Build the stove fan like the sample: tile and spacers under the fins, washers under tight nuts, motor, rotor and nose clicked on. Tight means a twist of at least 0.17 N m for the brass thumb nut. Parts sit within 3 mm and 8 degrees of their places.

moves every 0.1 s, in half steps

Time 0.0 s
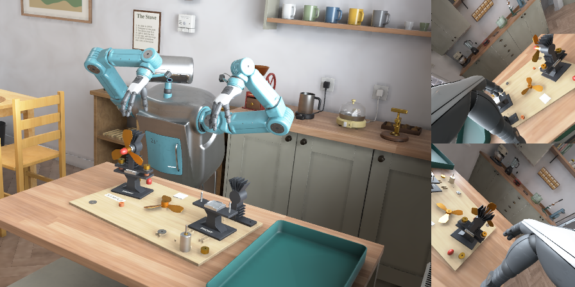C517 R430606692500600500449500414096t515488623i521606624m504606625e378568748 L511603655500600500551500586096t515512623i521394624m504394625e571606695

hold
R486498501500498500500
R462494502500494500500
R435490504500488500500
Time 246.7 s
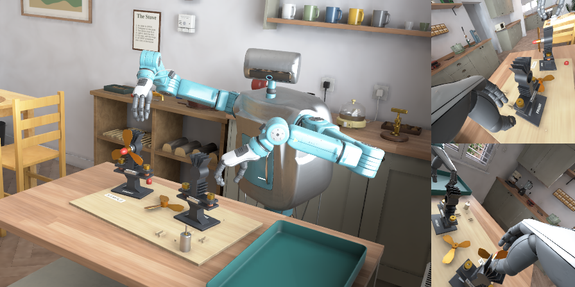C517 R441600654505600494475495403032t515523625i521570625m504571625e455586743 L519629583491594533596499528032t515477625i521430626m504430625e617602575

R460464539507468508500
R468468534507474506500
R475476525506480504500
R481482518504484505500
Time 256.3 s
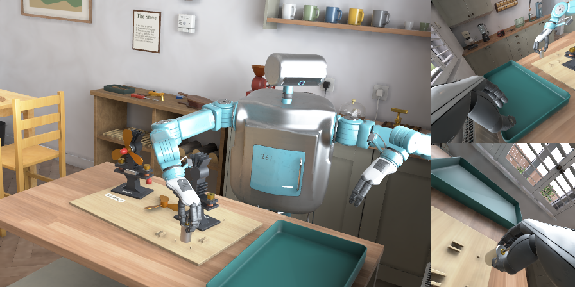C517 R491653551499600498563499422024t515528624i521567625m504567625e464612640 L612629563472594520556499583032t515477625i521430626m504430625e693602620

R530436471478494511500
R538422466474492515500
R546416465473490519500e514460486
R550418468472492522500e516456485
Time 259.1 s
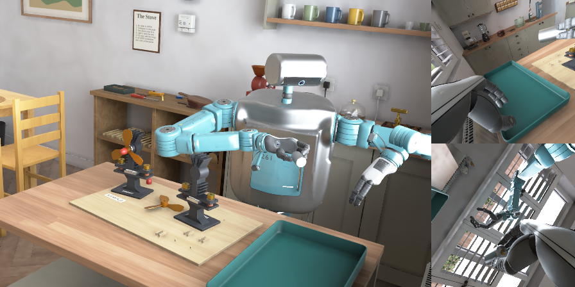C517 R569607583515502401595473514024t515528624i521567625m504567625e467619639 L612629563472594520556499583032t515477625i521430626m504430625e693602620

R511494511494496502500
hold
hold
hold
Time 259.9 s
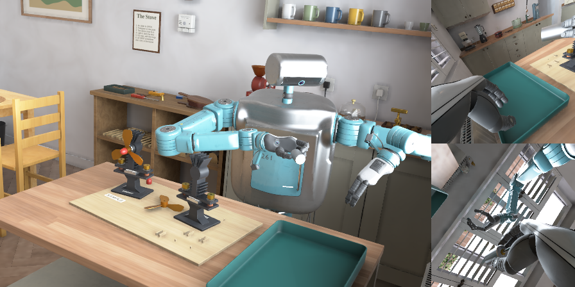C517 R567606585512500401596474512024t515528624i521567625m504567625e467619642 L608629562473594521559499581032t515477625i521430626m504430625e692602616

B498514459
B497517451
B497519443
B498521436
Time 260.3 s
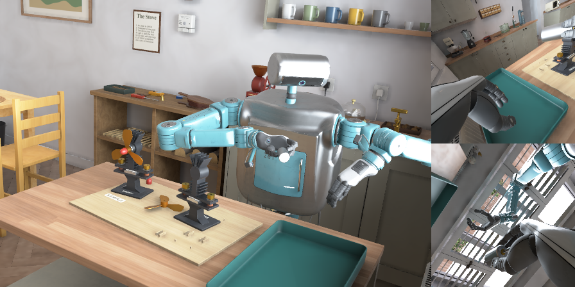C517 R556606587497500400597474497024t515528624i521567625m504567625e466619658 L593629558476594525571499570032t515477625i521430626m504430625e685602599

B498523430
B497524426
B497525423
B497526421
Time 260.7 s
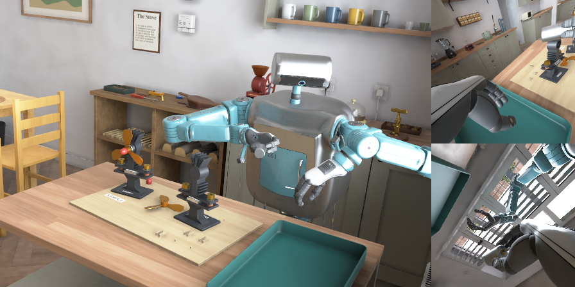C517 R541606593474500404593474475024t515528624i521567625m504567625e469619682 L570629556483594530585499552032t515477625i521430626m504430625e670602576

B498526422
B498525424
B497524426
B497523430
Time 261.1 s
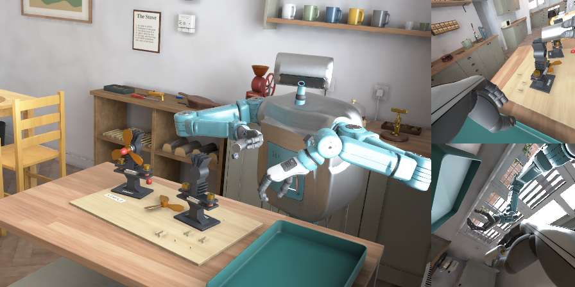C517 R527606603452500412585474454024t515528624i521567625m504567625e479619706 L547629560490594533595499531032t515477625i521430626m504430625e648602556

B498521437
B498518444
B498515452
B498513461
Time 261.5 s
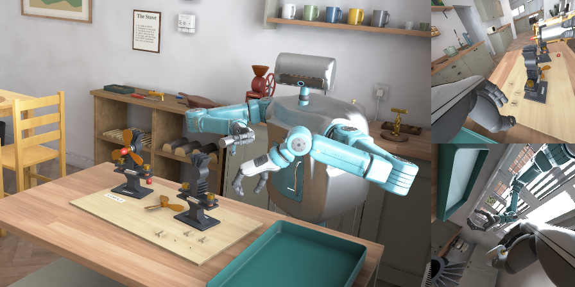C517 R519606611438500421576474441024t515528624i521567625m504567625e489619722 L532629566496594534599499515032t515477625i521430626m504430625e629602545

B498510471
B499506481
R500500500 B500503491
hold
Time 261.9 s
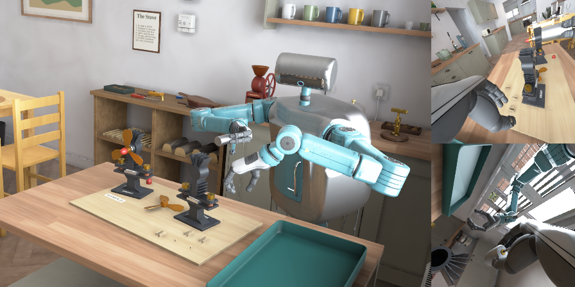C517 R517606614435500424573474437024t515528624i521567625m504567625e493619727 L527629568497594534600499510032t515477625i521430626m504430625e622602541

hold
hold
hold
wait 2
Lt502499500i501497500
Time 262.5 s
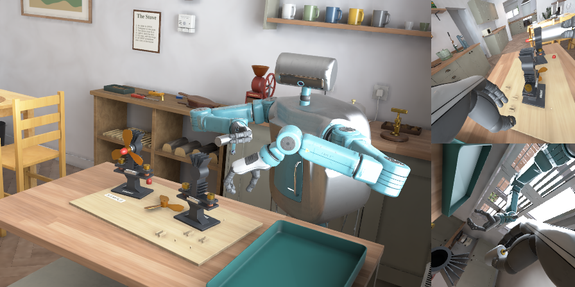C517 R517606614435500424573474437024t515528624i521567625m504567625e493619727 L528629568497594534599499510032t515477625i521430626m504430625e622602541

Lt523489499i501482500m500490503
Lt545469488i503458494m500469504
Lt547451472i505439478m500439492
Lt525441458i505448471m500438481
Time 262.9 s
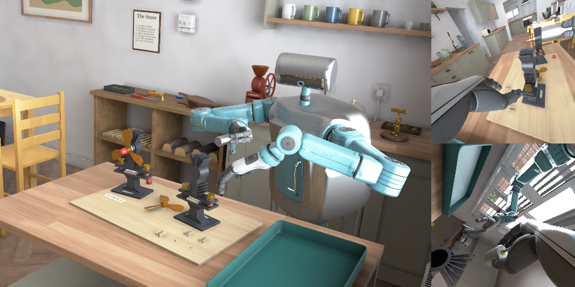C517 R517606614435500424573474437024t515528624i521567625m504567625e493619727 L527629568497594534599499510046t567439607i525375614m504381626e622602541

Lt496448460i503472479m500454475
Lt487469476
Lt492488490i499498499
Lt500504504i494516515m500513510
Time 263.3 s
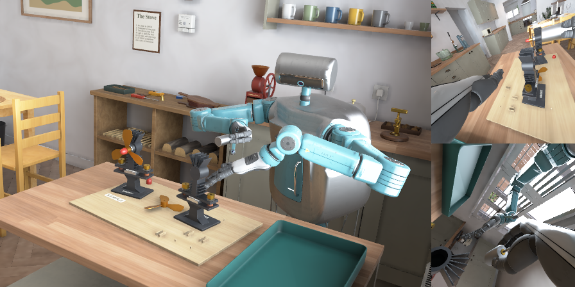C517 R517606614435500424573474437024t515528624i521567625m504567625e493619727 L527629568497594534599499510030t560399575i526358599m504349605e622602541

Lt495518511i490548529m500559521
Lt484532513i492577525m501596495
Lt472541503i496570510m502584459
Lt471537494m502543454
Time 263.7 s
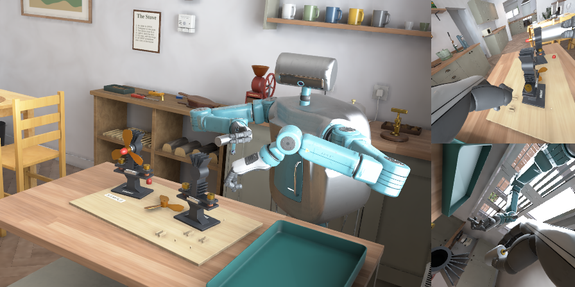C517 R517606614435500424573474437024t515528624i521567625m504567625e493619727 L527629568497594534599499510000t538435587i516441627m505452592e622602541

Lt479526493
Li500504499m500502494
Lm500501495
R497504503 L495500504501502504500t498501498i500503499
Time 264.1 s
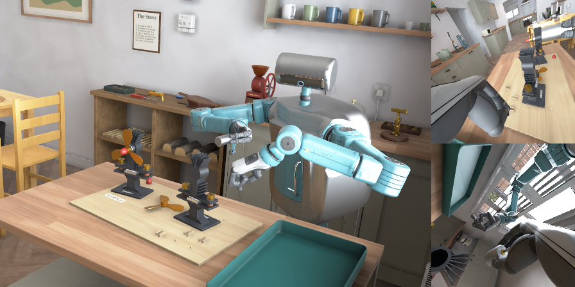C517 R517606614435500424573474437024t515528624i521567625m504567625e493619727 L527629568497594534600500510000t522455581i517450625m506457576e622602541

R490516508500498496500 L483500511507504512500t499501499
R486534514 L469502521513510523500t499501499
R488556513499496503500 L455504528521514532500
R490572513498498507500 L445506535526518539500
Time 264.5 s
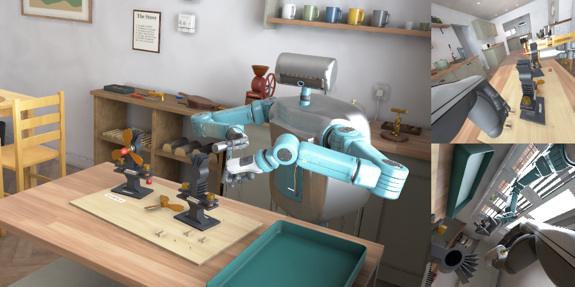C517 R515615616436500423574474438024t515528624i521567625m504567625e495625732 L520629573484587546599517503000t521456580i517452624m506457574e622604541

R489578511 L437506537528518545500
R486572508 L433506537529518547500
R484560502502502499500 L430506534528518545500
R481546495503502497500 L425506527528518545500
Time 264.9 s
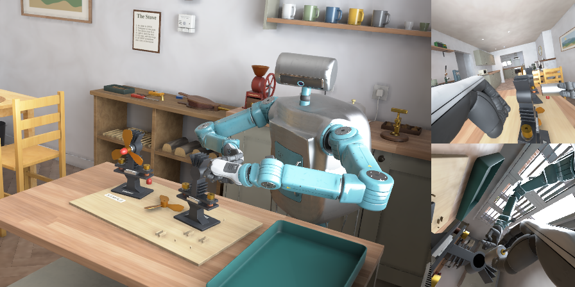C517 R512629617435500424574475438024t515528624i521567625m504567625e501638738 L504629581466568565588547496000t521456580i517452624m506457574e614613541

R480528488 L421504524526518544500
R484514487e502504493 L430504523524518540500e418606543
R491504493e498498494 L446504528522516534500e430600551
R497500497e499498498 L469508530518512529500e450586552
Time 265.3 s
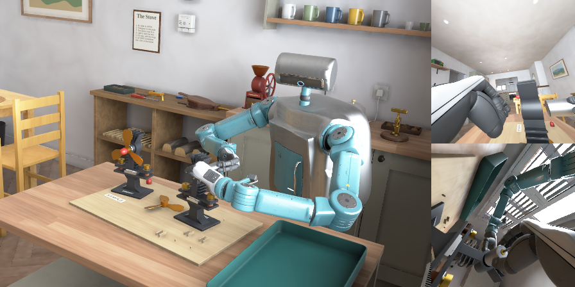C517 R509632615435501424574474437024t515528624i521567625m504567625e502640737 L491630587460545580572570497000t521456580i517452624m506457574e598633549

Re499500498 L486508531512508521500e470566544
L497508525510504513500e485546532
L500504515505502507500e494524517
hold
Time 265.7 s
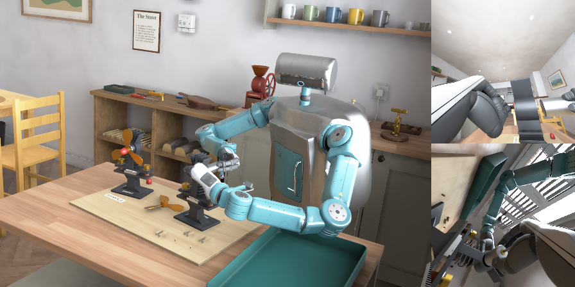C517 R509631615435501424574474437024t515528624i521567625m504567625e502640737 L490630591458537583565576499000t521456580i517452624m506457574e594643556

hold
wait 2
R495500493496500501500 L503500503
R490500487495502504500 L507500506500502500500
R490500485 L507500506e502510506
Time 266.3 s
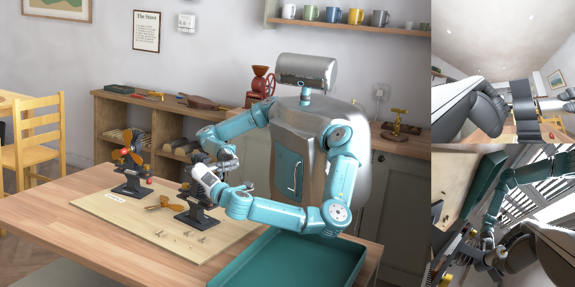C517 R508631614435499424574474437024t515528624i521567625m504567625e503642736 L491630592459537583565576498000t521456580i517452624m506457574e594644556

R493498488 L507500506e501512508
R493498492 Le502508506
R493498494
hold
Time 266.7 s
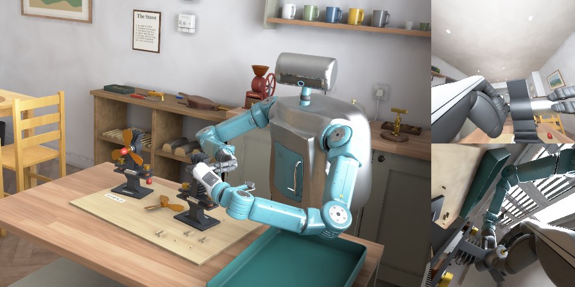C517 R506631612435498424574474437024t515528624i521567625m504567625e503642734 L491630593459537583565576498000t521456580i517452624m506457574e595645557

R499500498
hold
hold
hold
R493500492t501512497i500492498m501495498
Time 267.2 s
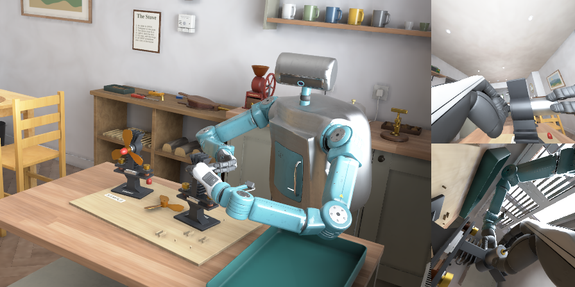C517 R506631612435498424574474437024t515528624i521567625m504567625e503642734 L491631593459537583565576498000t521456580i517452624m506457574e595645557

R485500482t501500500i500499500m500499500
R480500478t500499500i500501500m500501500
R481500479t500501500
R489500487t500501500i500501500m500501500
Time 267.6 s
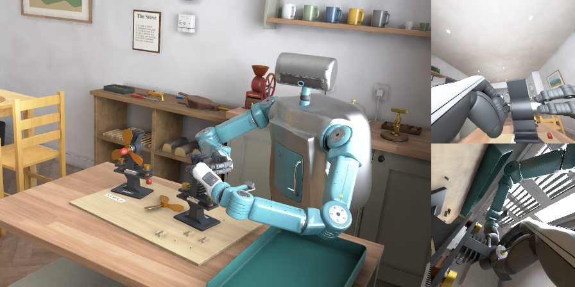C517 R502631607435498424574474437028t515525625i521569626m504568625e502642730 L491630593459537583565576498000t521456580i517452624m506457574e595645557

Rt499500500i500501500m500502500
Rt500494500i500506500m500506500
Ri500506500
Ri500503500m500502500
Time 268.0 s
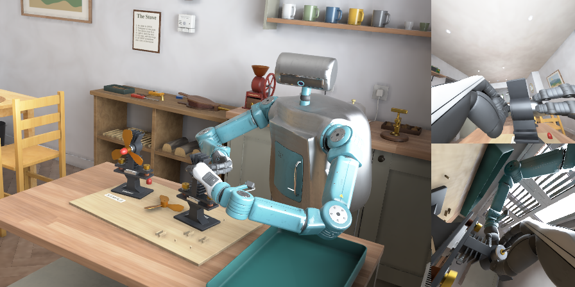C517 R502631607435498424574474437038t515521625i521574626m504574626e502642730 L491630593459537583565576498000t521456580i517452624m506457574e595645557

Rt500499500
Ri500499500
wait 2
R501500502
R506500509
R511500513502500499500t500504500i500497500m500497500
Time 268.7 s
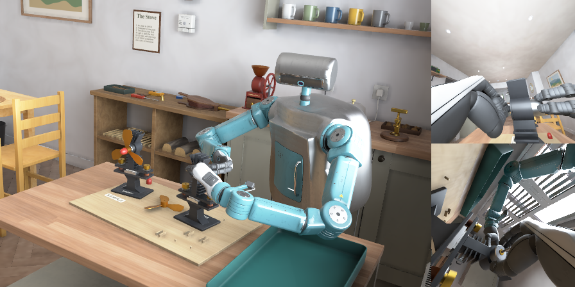C517 R503631608435498424573474437038t515520625i521573626m504573626e502642730 L491631593459537583565576498000t521456580i517452624m506457574e595645557

R515500516t500510500i500491500m500491500
R513498516501500497500t500513500i500487500m500487500
R509500512501500497500t500504500i500495500m500497500
Rt501515495i500490497m501495498
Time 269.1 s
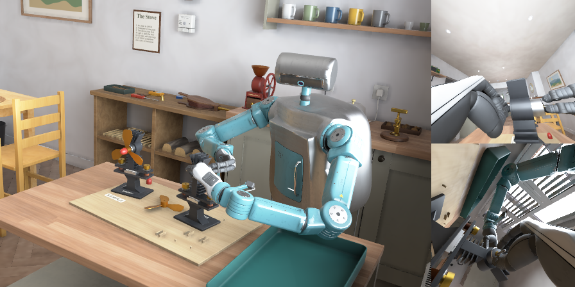C517 R505631611435500424573474437017t515531625i521563626m504564626e502641733 L491630593459537583565576498000t521456580i517452624m506457574e595645557

Rt500503500i500496500m500497500
Rt501510497i500493498m500496499
Rt503525489i499483493m500490496
Rt500499500i500499500m500499500
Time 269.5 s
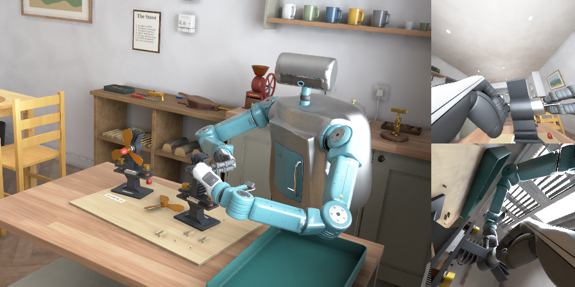C517 R505631611435500424573474437000t516546620i521552622m504556623e502640733 L491631593459537583565576498000t521456580i517452624m506457574e595645557

Rt501507497i499496499m500497499
Rt501505498
Rt500492503i500505502m500502502
Rt500490504i501506502m500504502
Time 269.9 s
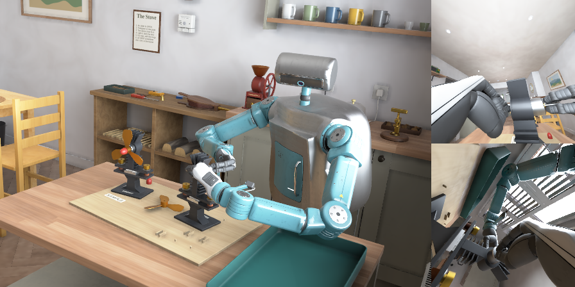C517 R505631611435500424573474437000t515541622i520555624m504557625e502640733 L491630593459537583565576498000t521456580i517452624m506457574e595645557

Rm500504502
Rm500501501
hold
R499500498
R495500493m500499499
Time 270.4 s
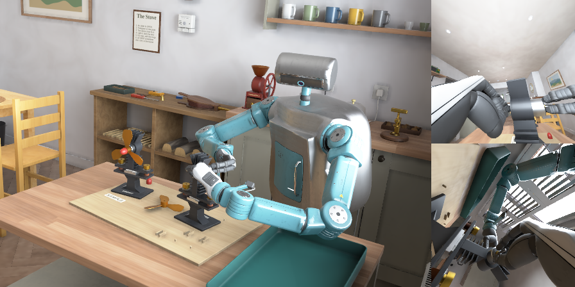C517 R505631611435500424573474437008t515535625i521558625m504559626e502640733 L491630593459537583565576498000t521456580i517452624m506457574e595645557

R489498489 L503500503
R486498486 L511500513
R485500484 L519498521
R483500485 L520498524i500501500
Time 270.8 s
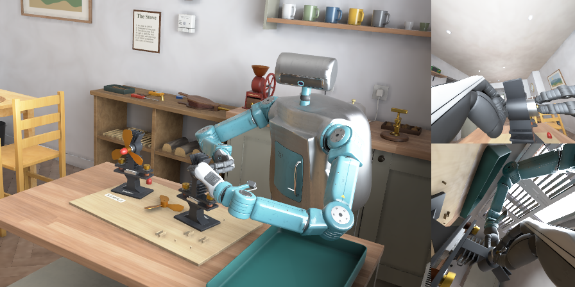C517 R504631609435500424574474438008t515535625i521558625m504558625e502640731 L493631593458538582565576499000t521456580i517449625m506457574e597646557

R481500484m500501501 L521498531i500502499
R481500484i500501501 L519496531
R479500485t500501500i500502501 L514496531
Rm500502502
